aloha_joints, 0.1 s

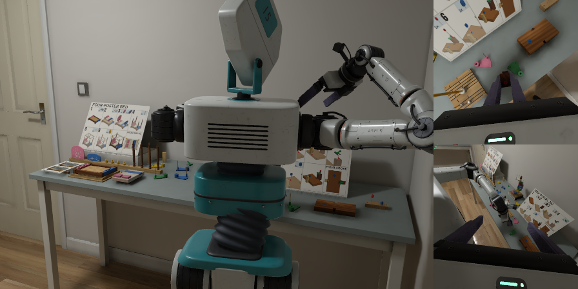R joints 81 137 -16 141 -14 67 -14, 217 -214 1269, 61 52 -60, 66 -75 3, 128. L joints 87 7 -98 102 -118 68 61, 434 -115 915, 33 -29 -90, -65 -76 0, 23. Torso joints 385. Base. Camera -1084 -125 1435, 96 17 -24, 18 -98 1
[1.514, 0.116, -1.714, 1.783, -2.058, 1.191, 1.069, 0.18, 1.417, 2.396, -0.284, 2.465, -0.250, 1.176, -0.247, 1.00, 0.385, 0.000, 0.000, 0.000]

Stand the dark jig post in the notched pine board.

[1.513, 0.116, -1.714, 1.781, -2.057, 1.191, 1.068, 0.00, 1.416, 2.395, -0.285, 2.465, -0.251, 1.174, -0.247, 1.00, 0.385, 0.004, 0.000, -0.036]
